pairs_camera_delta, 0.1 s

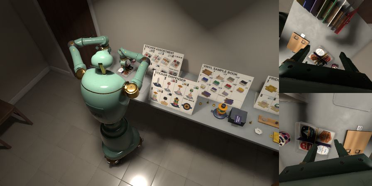R -149 -265 1970, 7 61 79, -16 78 -60, 56. L -321 -371 1933, 6 60 79, 5 -80 60, 99. Base. Camera 1455, -7 -62 -78

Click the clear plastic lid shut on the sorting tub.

R: position x=-1 y=+0 z=-1 rotation rx=+0.0 ry=-0.2 rz=-0.2 | L: position x=+0 y=+0 z=+0 rotation rx=+0.9 ry=+7.4 rz=+9.8 grip=+11 | base forward=+0 left=+0 turn_left=+0.0
